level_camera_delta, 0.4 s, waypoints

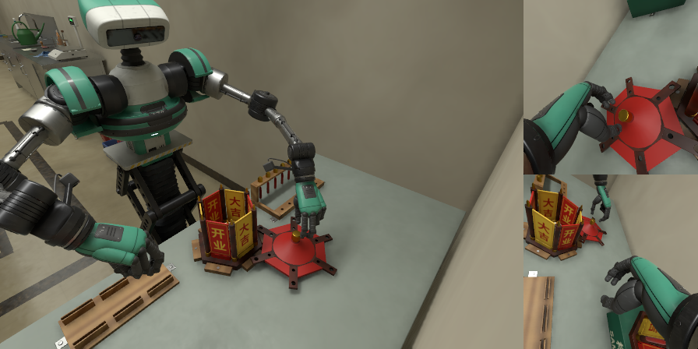R -246 452 352, 0 100 2, 97 -1 23, 28, tips 15 25 124, 24 68 125, 6 68 125, -10 40 66, -21 40 60. L 113 581 597, -4 100 1, -24 -1 97, 42, tips 15 -19 125, 24 -76 126, 7 -76 125, -10 -40 66, -21 -39 59. Base. Camera 689, 0 55 83, 100 1 0

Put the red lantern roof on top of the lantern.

R500500500500500500501t500500500m500500500r500500500l500500500 L491506502500501505504t500502500i500498500m500498500r500500501l500500500 B500500500
